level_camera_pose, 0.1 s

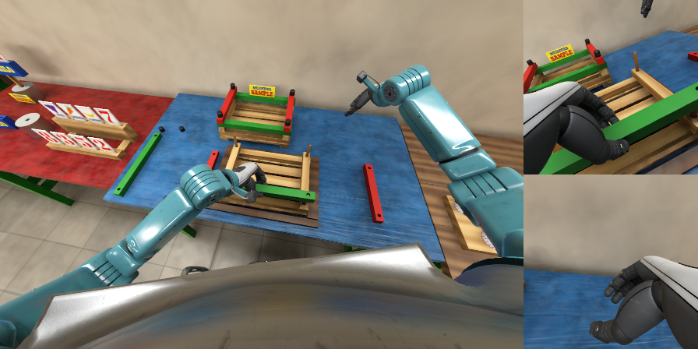R 323 407 533, -33 91 26, 61 0 79, 41, tips 15 19 124, 21 75 125, 4 75 125. L -3 479 249, 42 90 -8, -18 -1 -98, 21, tips 17 -28 124, 21 -64 126, 5 -64 125. Base. Camera 610, 0 85 53, 100 0 0
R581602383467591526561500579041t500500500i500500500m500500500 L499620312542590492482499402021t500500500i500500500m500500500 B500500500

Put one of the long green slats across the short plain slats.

R581602383467591526561500579040 L499626312542591492482500402006t502484495i499510497m499506498
